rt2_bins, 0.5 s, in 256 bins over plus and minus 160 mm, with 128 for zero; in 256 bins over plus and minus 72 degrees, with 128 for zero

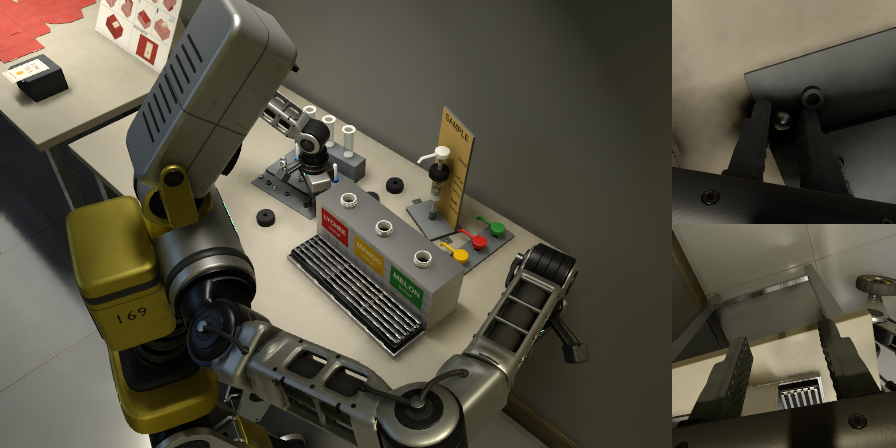R 449 -340 243, 0 0 -100, -96 -29 0, 50. L 380 320 18, 0 1 -100, 7 100 1, 20. Base. Camera -2 -694 1062, 28 64 -72, 92 -40 0

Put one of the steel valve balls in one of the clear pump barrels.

0 128 128 128 128 128 128 140 128 128 129 128 128 128 233 128 128 128
